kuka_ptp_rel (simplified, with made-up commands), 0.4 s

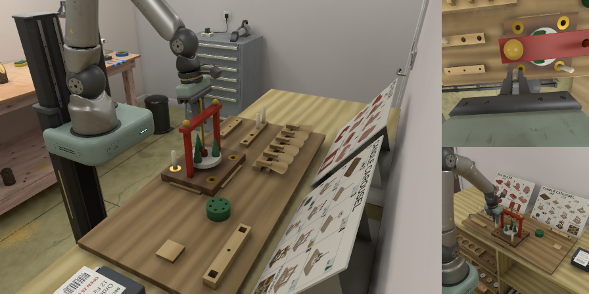R joints -14 6 -5 131 1 33 8, 425 59 984, 17 3 -98, 0 -100 -3, 11. Torso joints 518. Base. Camera 903 -687 1381, -42 77 -48, 88 48 -1

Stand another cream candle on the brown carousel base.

PTP_REL {A1 1.79, A2 2.18, A3 -0.33, A4 2.73, A5 1.90, A6 -4.91, A7 -3.76}
GRIP(0.3)
